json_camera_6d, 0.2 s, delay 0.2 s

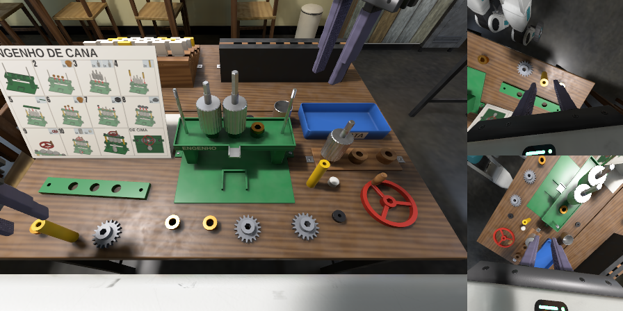R 178 -159 377, -1 57 82, -50 -71 49, 32. L -388 119 370, 0 57 82, -86 41 -29, 46. Base. Head 0 55. Camera 509, 0 -57 -82
{"right": {"position": [0.178, -0.159, 0.377], "rotation": [-0.865, 0.410, -0.289, -0.501, -0.714, 0.489], "gripper": 0.032}, "left": {"position": [-0.388, 0.119, 0.370], "rotation": [0.503, 0.707, -0.497, -0.864, 0.412, -0.289], "gripper": 0.046}, "base": [0.000, 0.000, 0.000], "head": [0.000, 0.961]}

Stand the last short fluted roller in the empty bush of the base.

{"right": {"position": [0.262, -0.121, 0.421], "rotation": [-0.866, 0.411, -0.286, -0.500, -0.711, 0.494], "gripper": 0.032}, "left": {"position": [-0.388, 0.118, 0.370], "rotation": [0.503, 0.707, -0.497, -0.864, 0.412, -0.290], "gripper": 0.046}, "base": [0.000, 0.000, 0.000], "head": [0.001, 0.960]}
